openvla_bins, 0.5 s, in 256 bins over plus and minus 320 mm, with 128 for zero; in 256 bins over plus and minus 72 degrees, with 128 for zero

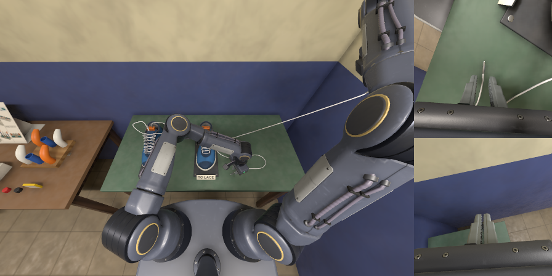R 519 -159 416, 64 52 57, -14 80 -58, 3. L 166 189 805, 0 59 81, -42 -74 53, 20. Base. Head 0 54. Camera 804, 0 -59 -81

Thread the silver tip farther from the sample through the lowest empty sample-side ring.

128 128 128 128 128 128 0 128 133 136 128 127 127 46 128 128 128 128 128
